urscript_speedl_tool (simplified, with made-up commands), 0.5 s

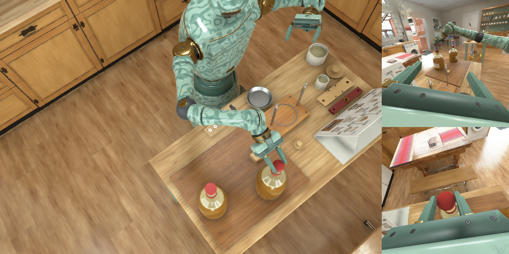R 225 1214 411, 46 62 -63, -81 2 -58, 44. L 380 1181 982, -42 7 -91, -86 30 42, 110. Base. Camera 1545, -8 90 43, 100 9 0

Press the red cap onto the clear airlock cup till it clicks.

right: speedl(in_tool([-0.001, 0.001, -0.001, -0.01, 0.02, -0.01]), a=5)
right: rq_move(109)
left: speedl(in_tool([0.000, 0.000, 0.000, 0.00, 0.00, 0.00]), a=5)
left: rq_move(0)
set_base([0.000, 0.000, 0.000])
